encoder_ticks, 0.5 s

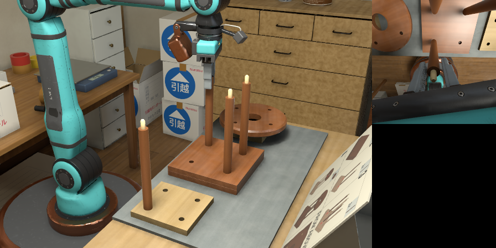R joints -12 -9 99 0 90 168, 555 110 236, 0 0 -100, 41 -91 0, 30. Camera 1195 -793 659, -56 70 -45, 78 62 -1
1906,1950,3174,2049,3067,3960,30

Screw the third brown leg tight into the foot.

1906,1951,3173,2048,3068,3408,30
